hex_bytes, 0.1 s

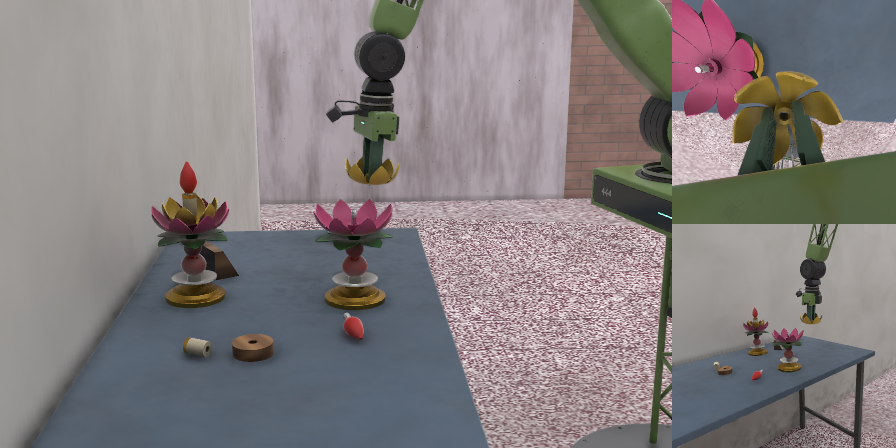R 61 366 1679, -8 100 0, -31 -2 95, 22. Base. Camera 1333, -1 26 97, 100 2 0

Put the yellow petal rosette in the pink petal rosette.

8B471D7C47F17F87B3D47800800800
